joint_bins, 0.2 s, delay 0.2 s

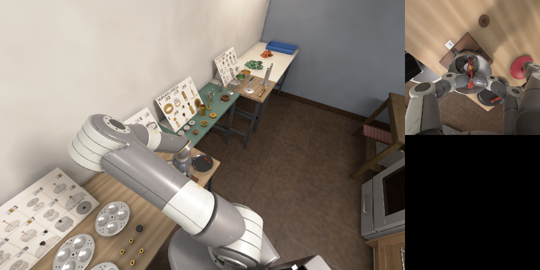R joints -46 54 -50 128 -78 -46 135, 499 15 128, 13 5 -99, 95 -28 11, 5, tips 0 -18 158, 30 108 169, 0 10 160, -30 108 169. Torso joints 928. Base. Camera 12 122 976, 61 -30 -74, -44 -90 0

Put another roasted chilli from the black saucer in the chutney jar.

128 128 128 128 128 128 128 5 128 127 129 128 129 128 128 129 129 128 129 128 128 128 128 128
